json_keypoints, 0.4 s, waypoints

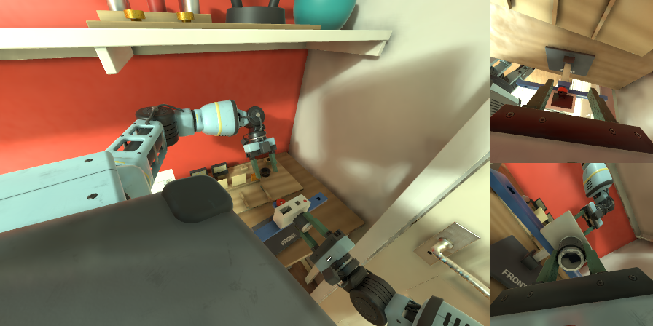R 423 167 168, 14 99 5, 31 -9 95, 45. L 470 375 200, -11 -55 -83, 98 -19 0, 66. Base. Head 51 39. Camera 113 67 615, 49 61 -63, 78 -63 0
{"right": {"points": [405.7, 48.3, 161.4, 412.6, 170.0, 137.0, 432.7, 163.9, 198.5]}, "left": {"points": [482.5, 440.9, 298.9, 511.9, 366.6, 199.6, 427.5, 382.8, 199.7]}, "base": [0.0, 0.0, 0.000], "head": [0.889, 0.676]}

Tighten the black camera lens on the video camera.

{"right": {"points": [406.5, 48.2, 162.8, 414.3, 169.2, 141.6, 431.1, 164.7, 194.0]}, "left": {"points": [482.1, 441.4, 298.5, 511.9, 366.5, 199.8, 427.5, 382.8, 199.3]}, "base": [0.8, -0.2, 0.000]}
